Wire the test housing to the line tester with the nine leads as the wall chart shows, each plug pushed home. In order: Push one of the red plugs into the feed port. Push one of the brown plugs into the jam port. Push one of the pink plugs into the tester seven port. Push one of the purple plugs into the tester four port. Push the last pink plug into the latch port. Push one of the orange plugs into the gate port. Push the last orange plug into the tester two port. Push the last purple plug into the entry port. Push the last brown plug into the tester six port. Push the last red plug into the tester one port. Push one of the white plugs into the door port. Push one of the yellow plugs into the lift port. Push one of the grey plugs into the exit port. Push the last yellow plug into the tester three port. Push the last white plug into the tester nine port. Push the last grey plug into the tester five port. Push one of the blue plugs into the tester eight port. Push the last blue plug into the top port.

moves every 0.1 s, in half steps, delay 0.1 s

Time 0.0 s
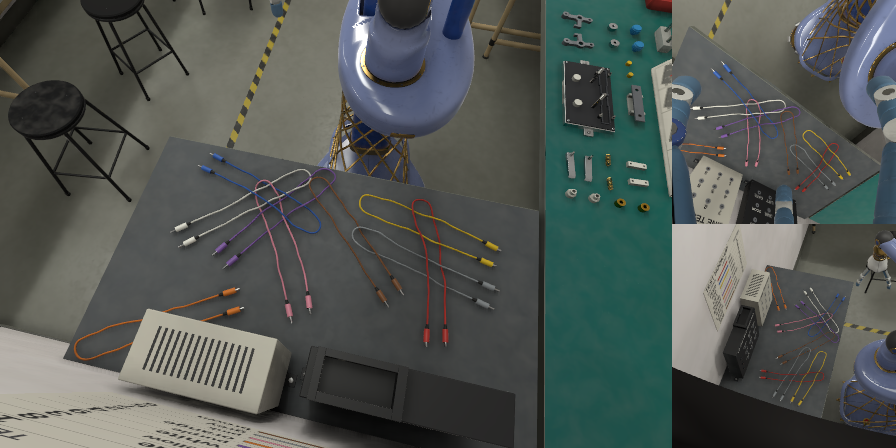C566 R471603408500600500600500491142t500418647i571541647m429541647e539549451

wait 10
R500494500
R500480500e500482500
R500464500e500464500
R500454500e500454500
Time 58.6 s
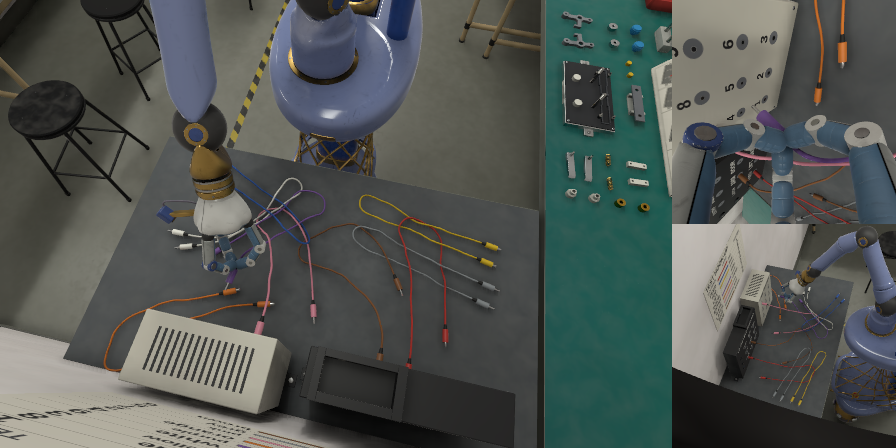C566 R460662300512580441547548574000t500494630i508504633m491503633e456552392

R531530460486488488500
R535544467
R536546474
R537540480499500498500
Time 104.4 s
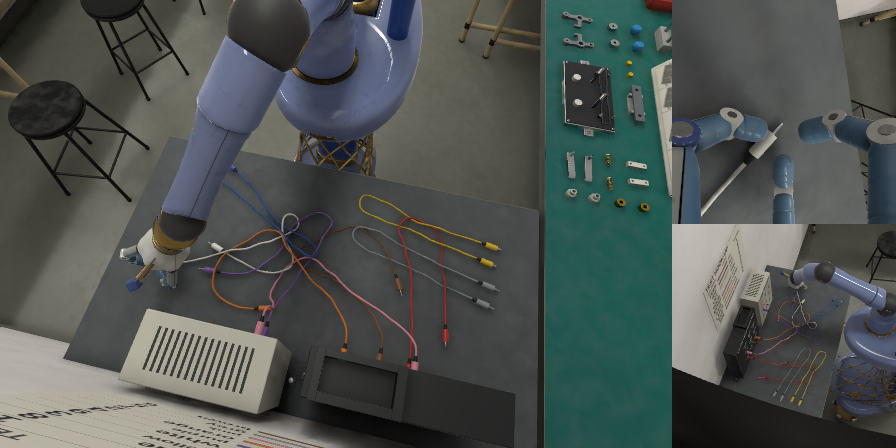C566 R407693313447585496452474584030t500477633i519511632m479511633e482580350

R507428492500490503500t500505500i496498501m505498500
R513436488500478507500t500505500i496498500m504497500
R520442480500466510500t500504500i496498500m504497500
R525448477498458511500t500500499i498499499m501499499
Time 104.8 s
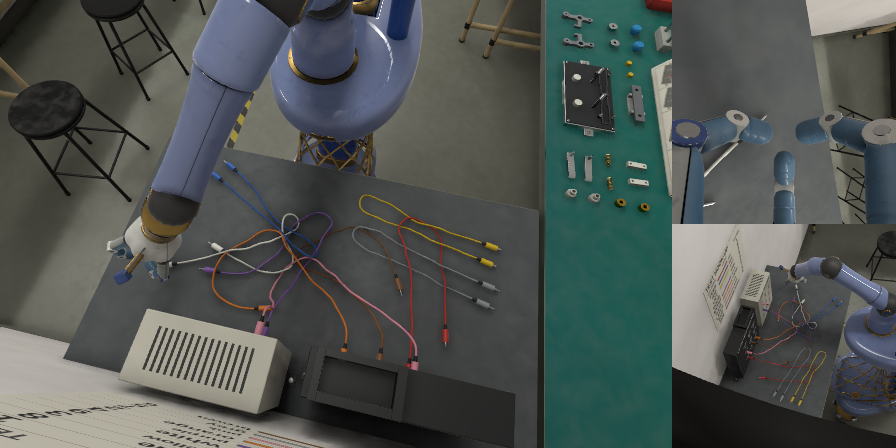C566 R409679311446583492446473580022t500481633i516509633m483510633e485569356

R532454472495450514500t500503498i495497497m505497497
R534460468493444515500t500499500i499499500m501500500
R536462468492440513500t500503498i495497497m505497497
R536464471491438511500t500501501i501501501m500501501e527482517
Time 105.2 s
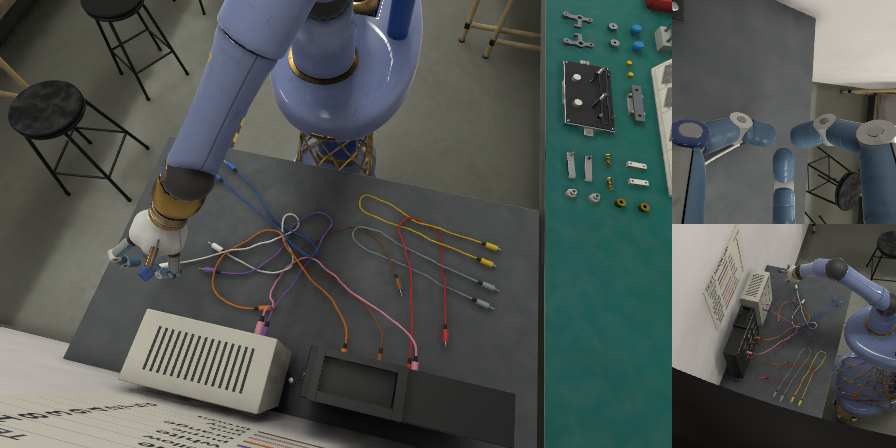C566 R415668305445578469424468556014t500484632i512507631m487507631e494563361

R534464472489438508500t500502499i498499499m503499499e510484517
R537466473491438504500t500500501i503501502m498501502e490482520
R537470476492436503500t500500501e471480521
R533472478492436503500e459484518
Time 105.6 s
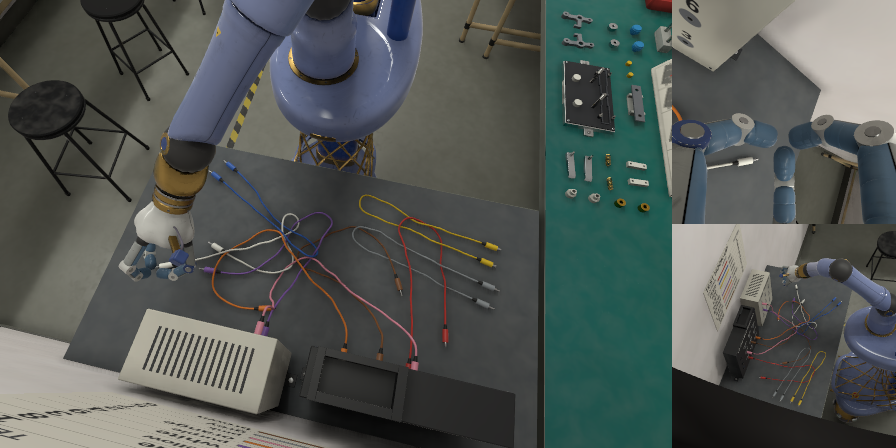C566 R423660297461571442408465519012t500485631i511507631m489507631e496559365

R535476480493436500500i501501501e455490513
R536480481496436498500e455498506
R535484484499436498500
R536490488502436499500
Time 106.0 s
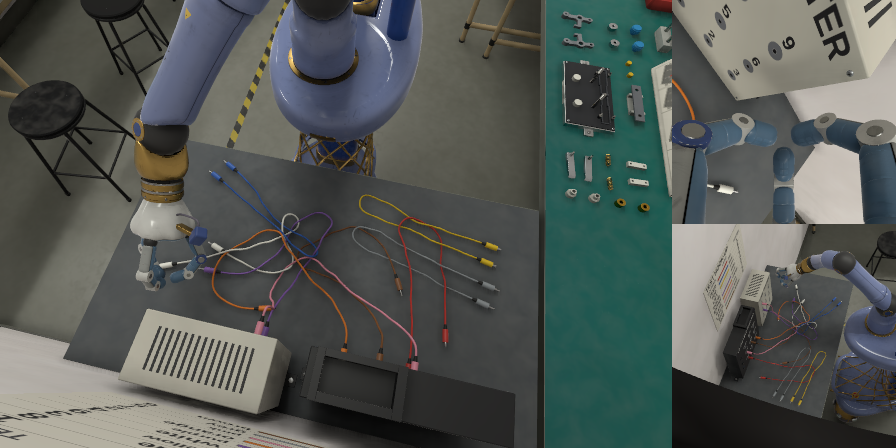C566 R432655292491568428410463476015t500485633i513508633m487507632e488556368

R537494490504436499500
R539498492507436500500
R538500495508438501500
R538500497510436503500
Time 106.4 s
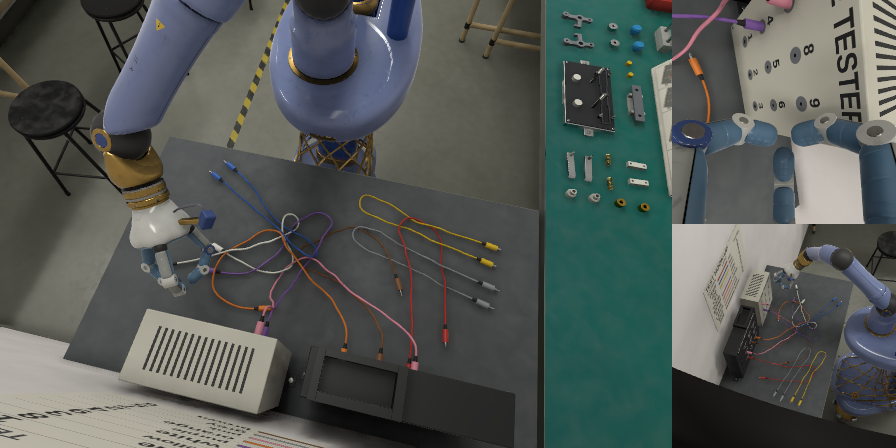C566 R442654290524571434431464437015t500485633i513508633m487508632e482560366

R539498499509436506500
R540500501510438507500
R543500501510440510500
R541504502508442511500
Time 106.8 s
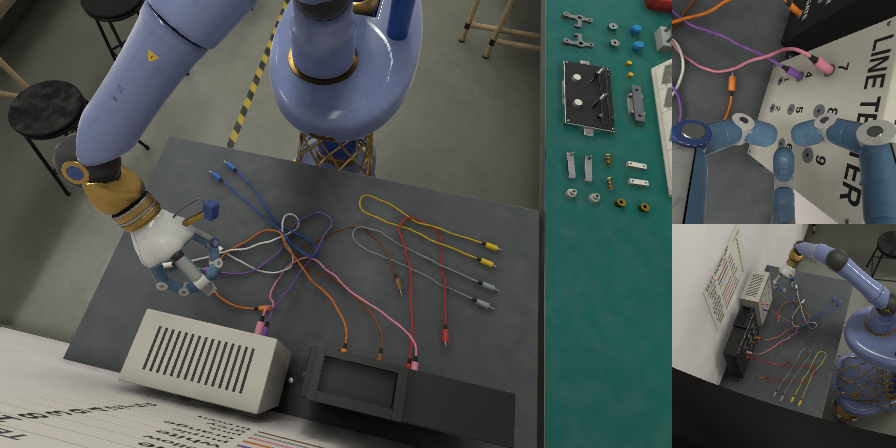C566 R451654291546577456469468410015t500485633i513508633m487508632e479566361

R537512503505448511500
R530524500504458509500
R523538498503468508500
R516552498502478506500
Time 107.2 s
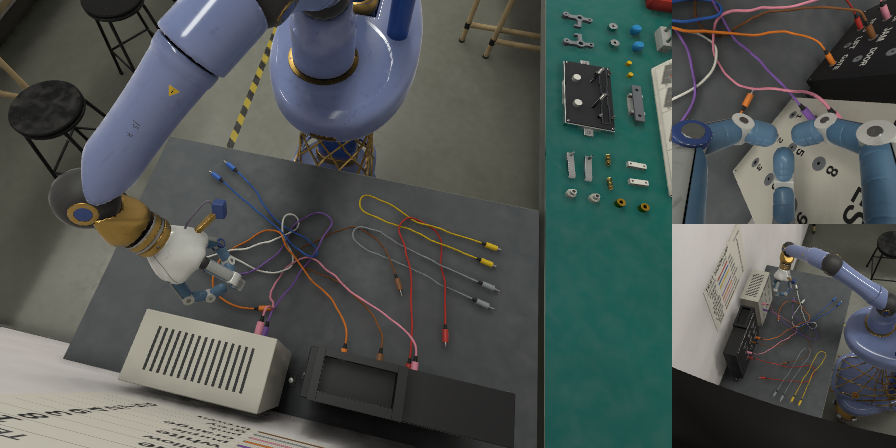C566 R459657292552583480508472404015t500485633i513508633m487508632e480572356

R509566496502488503500
R504574495
R499578496
R498578494
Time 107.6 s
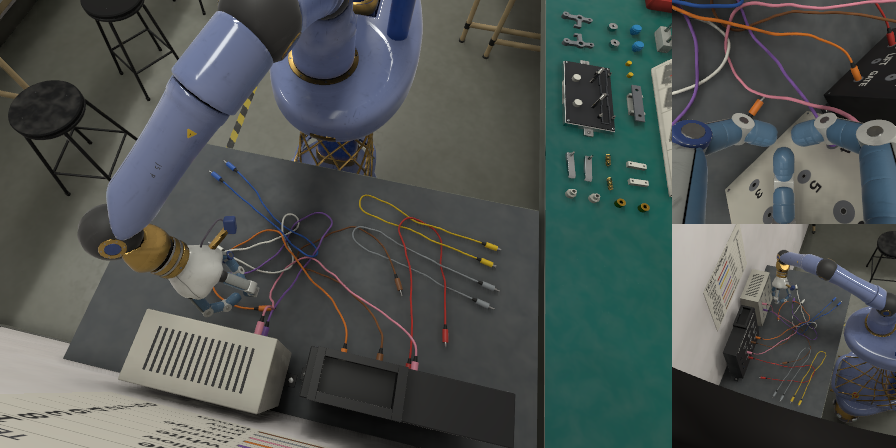C566 R462670291551585487519474405015t500485633i513508633m487508632e479580351

R498580494
R499578496
R498564497
R498550497
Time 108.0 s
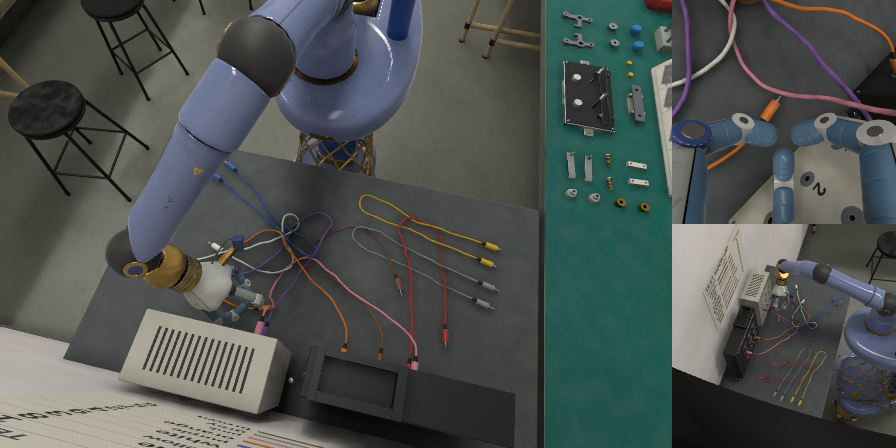C566 R461688290552585488519474405015t500485633i513508633m487508632e477591347

R499528498
R500510500498500501500
hold
hold
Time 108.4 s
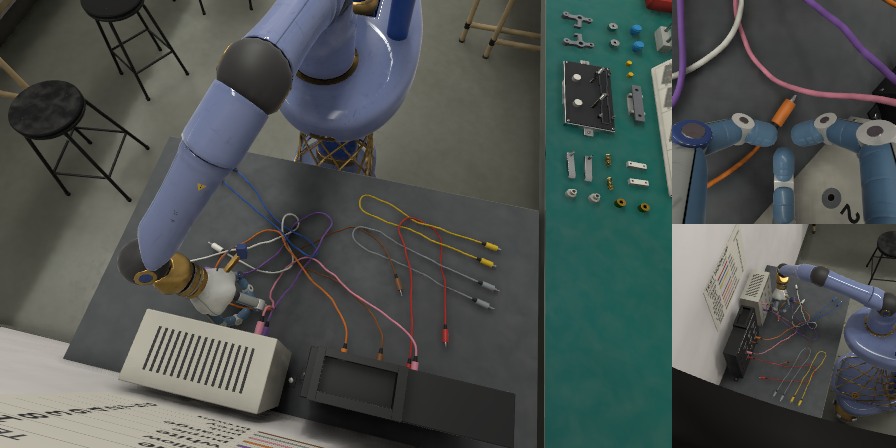C566 R461695289551585487519474405015t500485633i513508633m487508632e476596346

R500500500
R503506500502502499500
R504510499500502497500
R504510499
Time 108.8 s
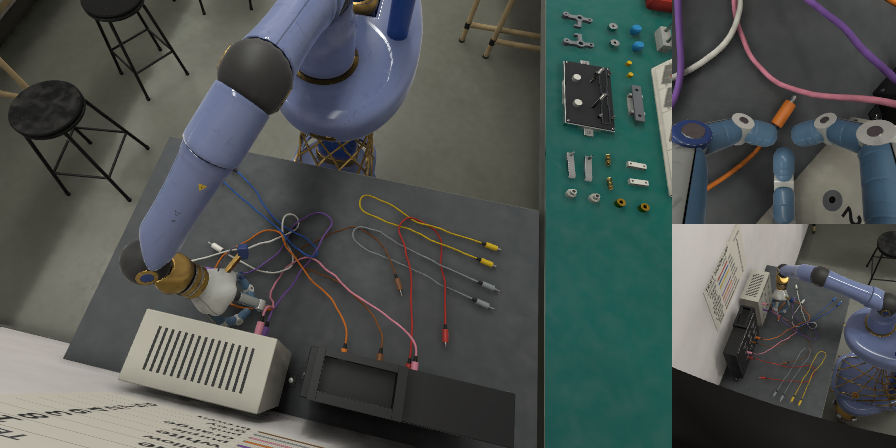C566 R461696289552585487518474405015t500485633i513508633m487508632e476596345

R503510500502500499500
R503510500502502499500
R502510499
R502510499
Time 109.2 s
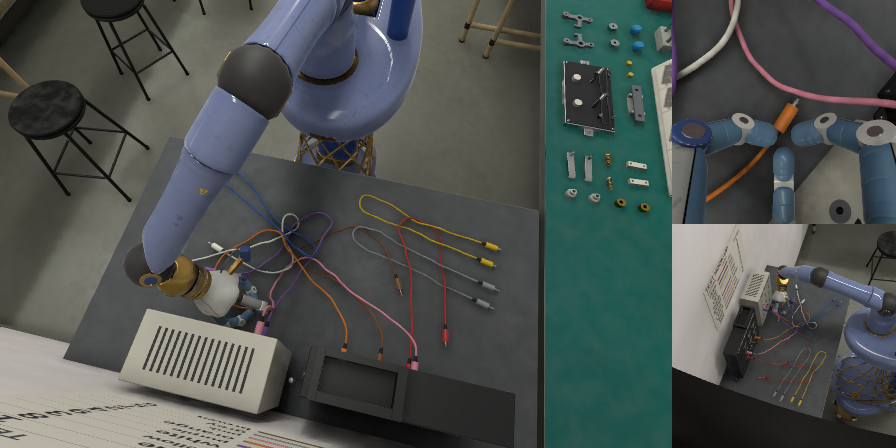C566 R462698289552584487517474405015t500485633i513508633m487508632e475598345

R502510499
R500510500502500499500
R501510502
R501510502
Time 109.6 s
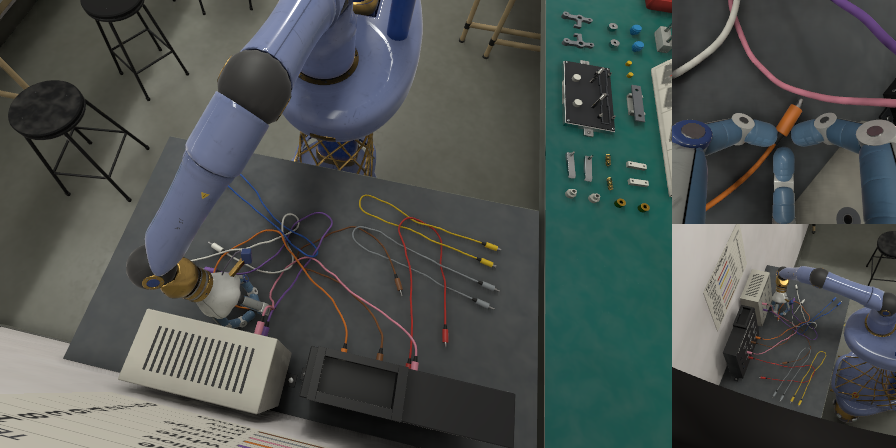C566 R462700289553584487517475405015t500485633i513508633m487508632e475600345

R500498500
hold
hold
R501500502
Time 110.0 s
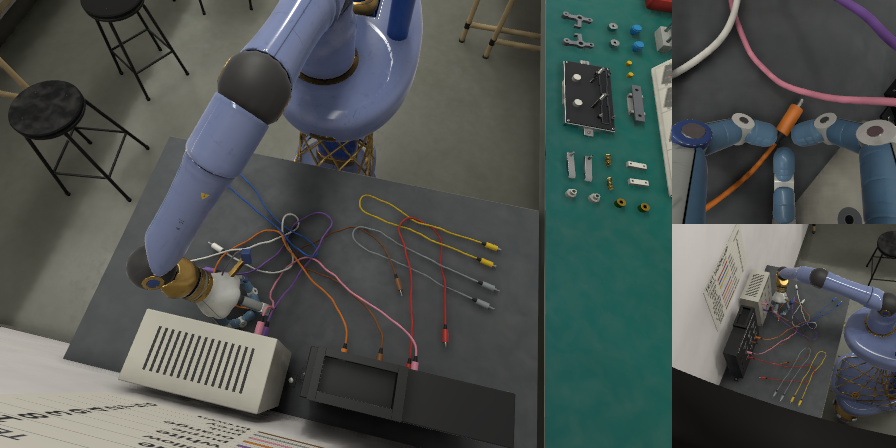C566 R462700289553584487517475405015t500485633i513508633m487508632e475600345

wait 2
R500502500t500503500i497498500m502498500
R500504500t500505500i496497500m504498500
Rt500505500i495497500
R501504502t500505500i495497500m504497500
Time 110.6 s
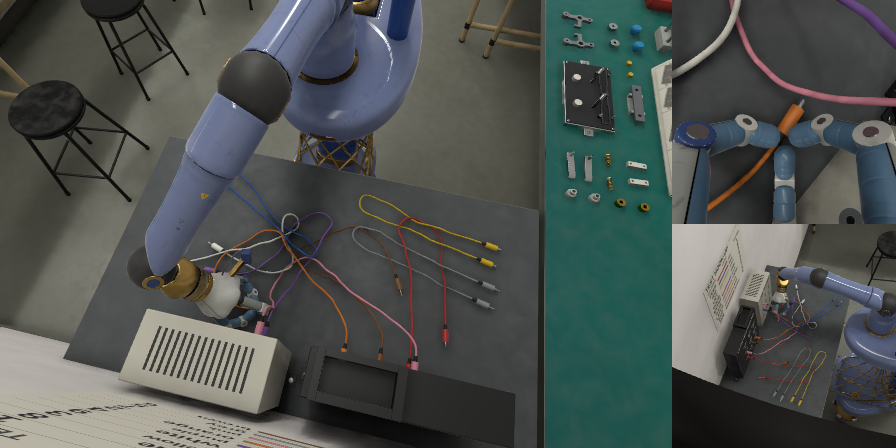C566 R462700289553584487517475405009t500488633i511506633m489507632e475600345

Rt500499499i500500499m504497500
Rt500501499i498499499m500499500
R502500499498500501500t500504498i495497497m503497497
R502492499t500505498i493496497m504497496
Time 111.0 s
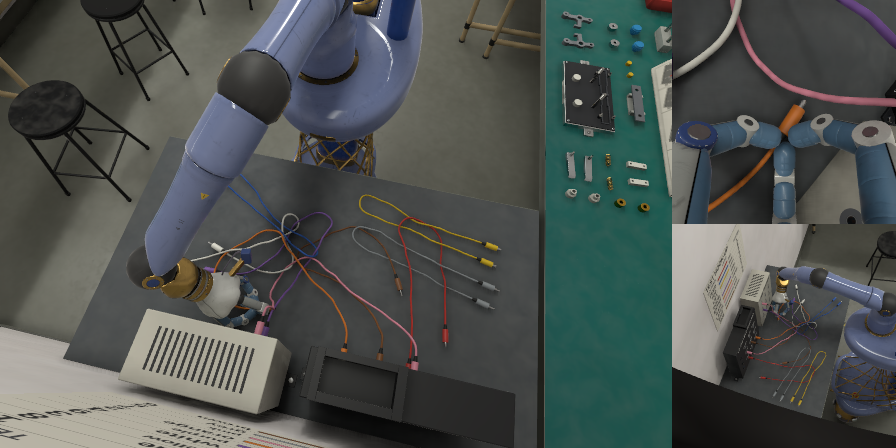C566 R462700289553584487517475405007t500489632i511506633m492505633e475600345

R502484499500500503500
R501480502498500504500i495497497
R501486502t500504498i498499499
Rt500504497i498499498m505496496
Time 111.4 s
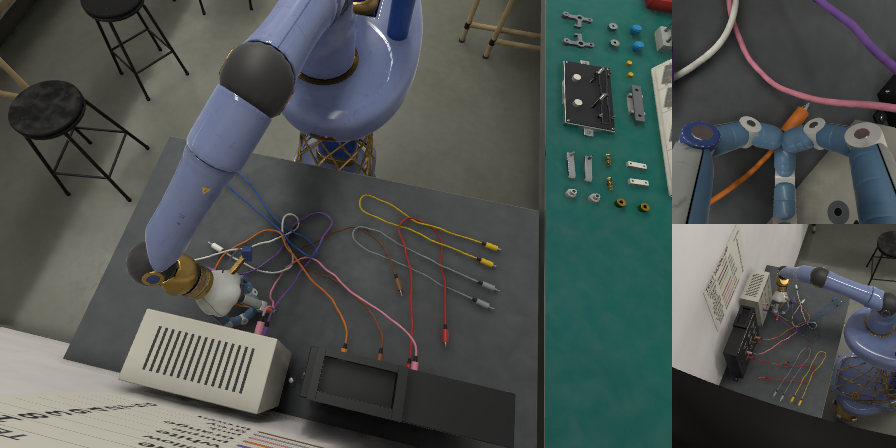C566 R463697289551585486518473405002t500490633i506503630m492506633e476597345

hold
hold
R488496504t500505497i496498498m506495495
R476490505t500508495i493496495m509493492
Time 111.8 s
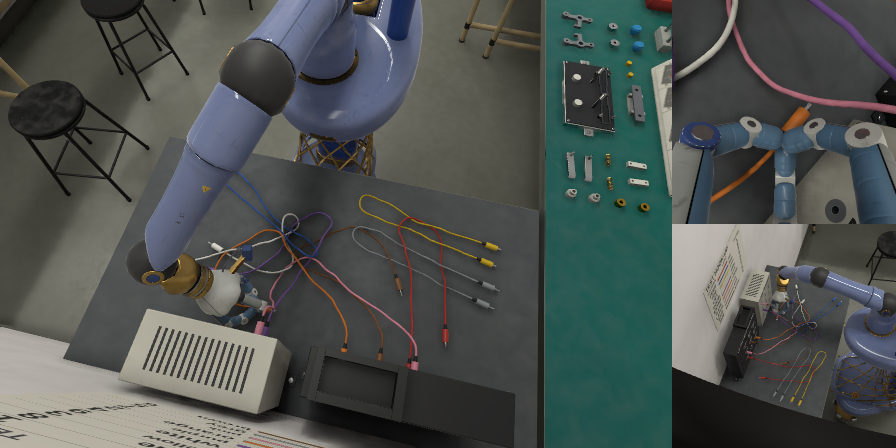C566 R462697289551585486518474405001t500491632i506503630m492506632e477597345

R473478507m510493492
R476466508t500508494i492495494m511492491
R486450508t500509494
R494438505i491494493m512491490
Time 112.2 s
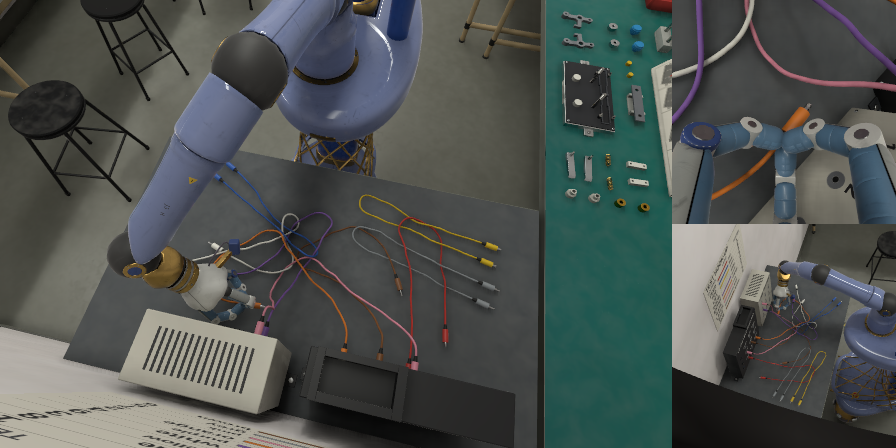C566 R457691291551585486518473405001t500491632i505503630m492506633e474595346

R498434504t500510493i490494492m513491489
R499432506
R499432506t500511492i489494491m514490488
R499432506t500510493i490494492m513491489
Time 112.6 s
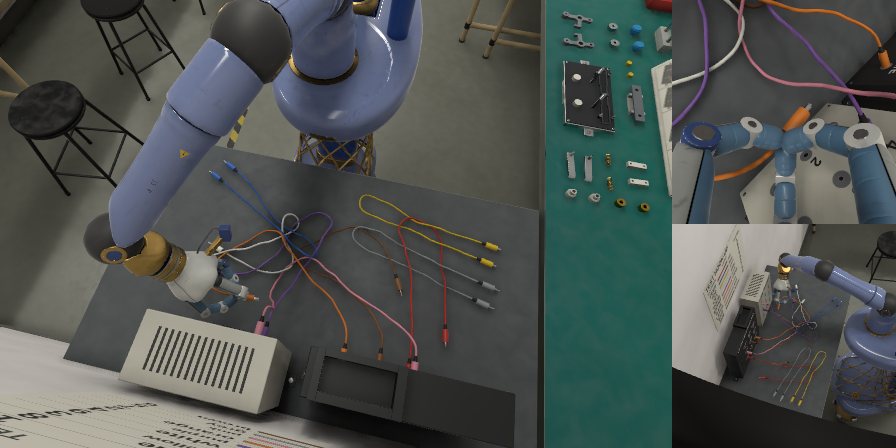C566 R457677292551585485517473405001t500491633i505503630m492506633e476586349

R500432503t500512492i488493491m515490487
R501434502t500511492i489494491m514490488
R501440504502506499500i490494492m513491488
R505446506502514499500t500511492
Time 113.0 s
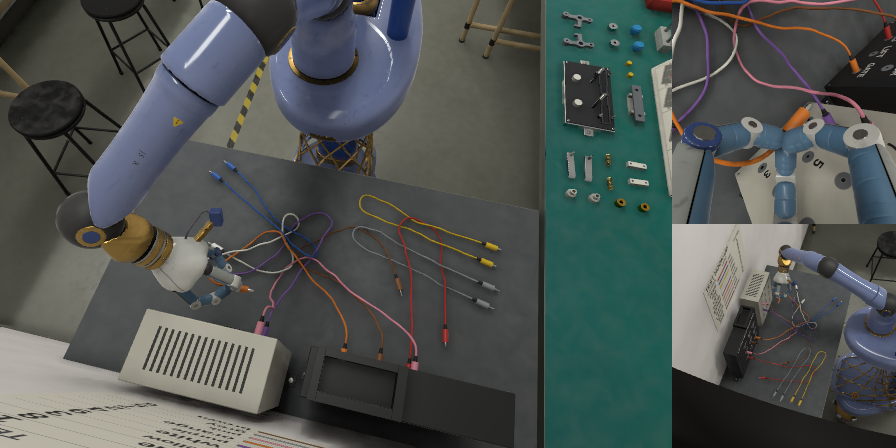C566 R456661293551585485516474405000t500491633i505503631m492506633e479576354

R510458507500522500500
R513468508500530500500
R516478508503540500500
R521486509503548500500i489493490m514490487
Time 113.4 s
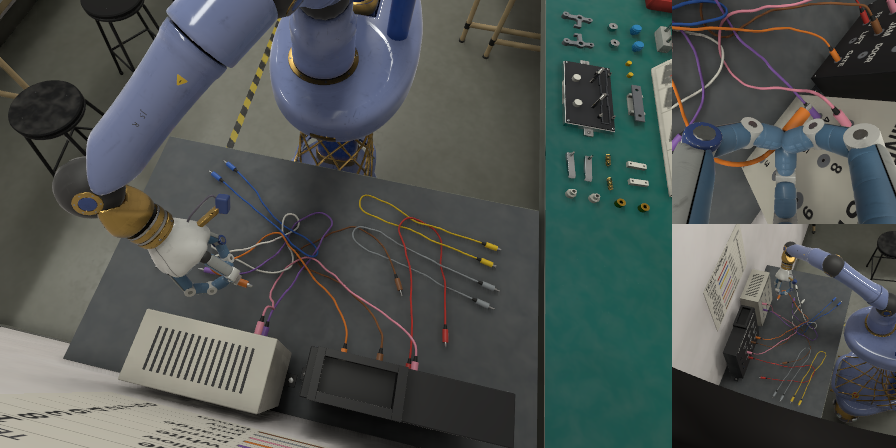C566 R459654294547585476498473404000t500491633i505503631m492506633e483568358

R524490510501552502500t500513490i487492489m516489485
R524492510501554502500t500514489i486491487m518488483
R520494510500554500500i485491486
R517496510500554497500
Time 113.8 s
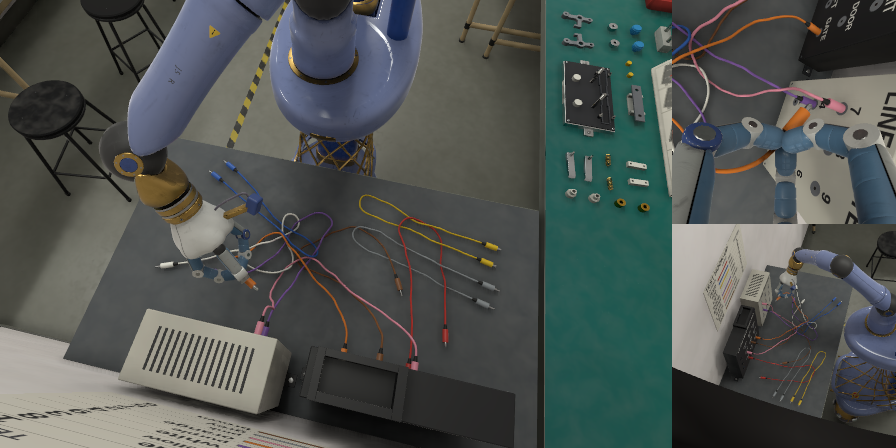C566 R463652295534585459461474412000t500492633i505503631m492506633e493558365

R513500508501552494500
R506506508500552490500
R496512508499550486500
R489516508499548481500
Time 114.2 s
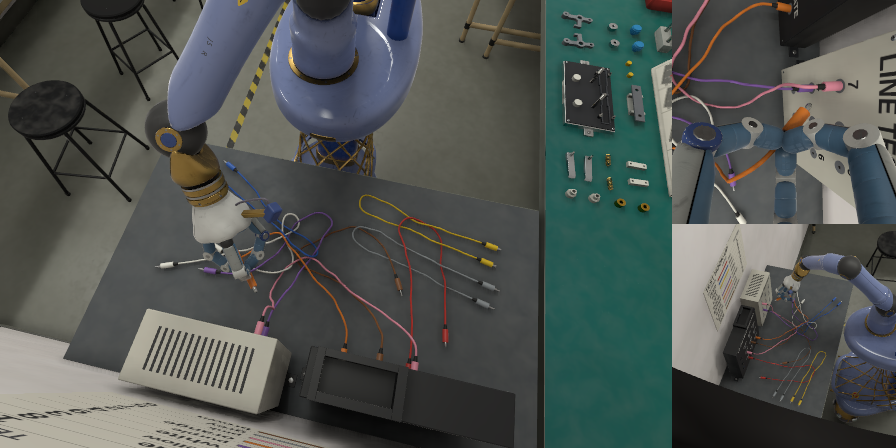C566 R465653297521583448428477434000t500492633i505503631m492506633e499552372

R485520506500548476500
R480524507500546473500
R478528507502544472500
R481532504503542473500
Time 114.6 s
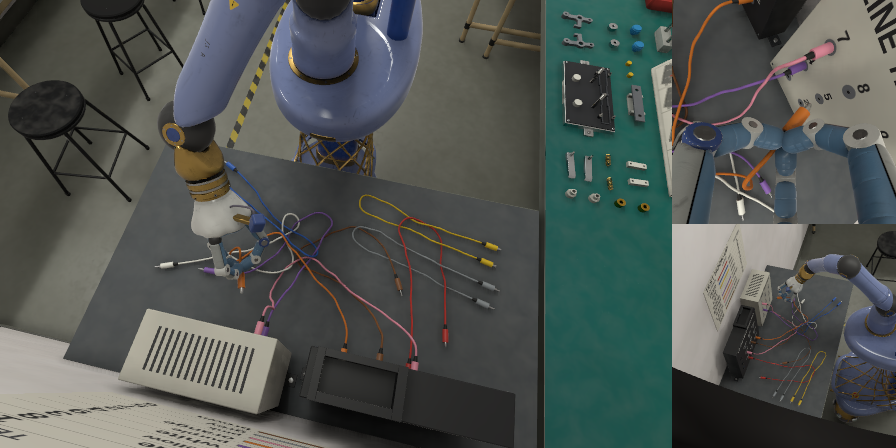C566 R461658298517579441407493464000t500492633i505503631m492506633e498552372

R483536497503536478500
R488544494504528482500
R494554485503518488500
R499562478502512493500t500513490i486492488m517488484
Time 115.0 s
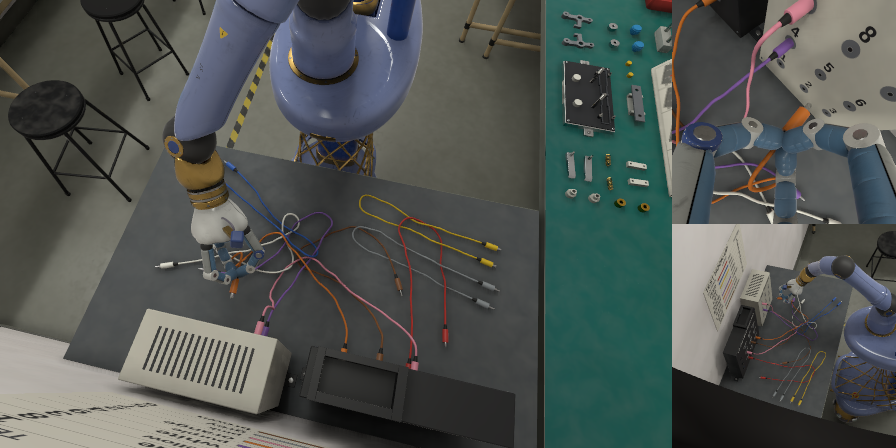C566 R458666298515578439401509488000t500492633i505503631m492506633e495557367

R503568473t500512491i488493490m515489486
R506570471t500513490i486492488m517488484e500558453
R506564471t500515488i485491486m518488482e504556458
R509556471
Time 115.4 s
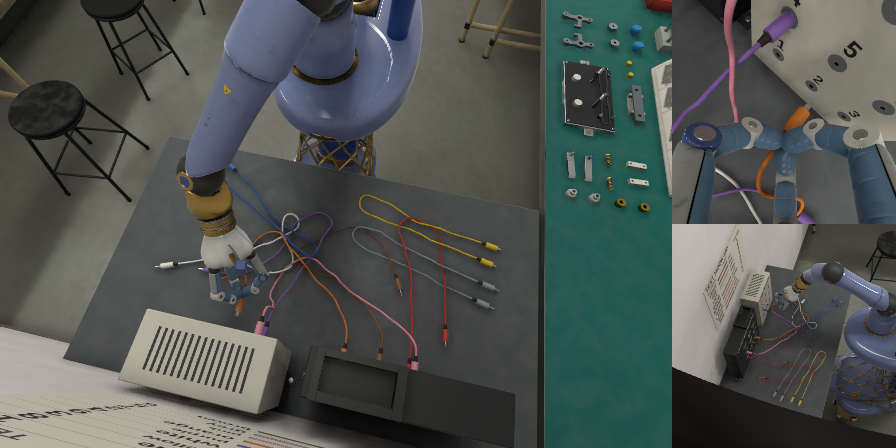C566 R458681292514578439401511491000t500492633i505503631m492506633e493568357

R507542475
R506528481
R503512490
R500502497t500511492i489493491m514490487
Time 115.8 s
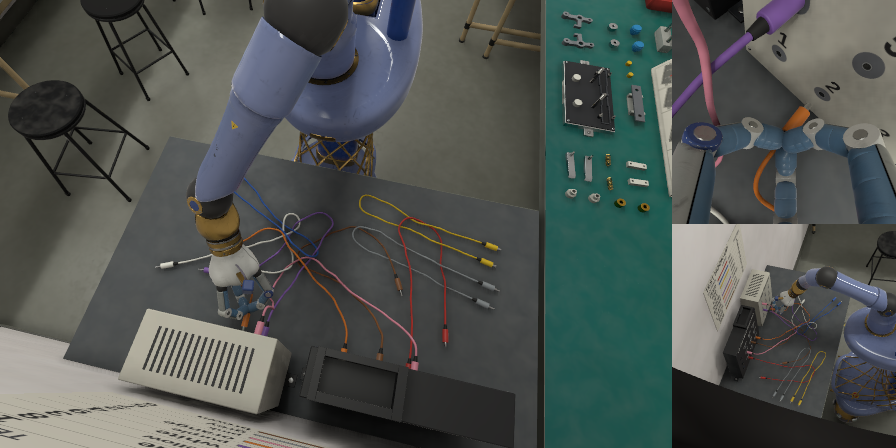C566 R460689287514578439401511491000t500492633i505503631m492506633e493576351

Rm514490488
hold
R500500500500502500500
R498498494500506500500
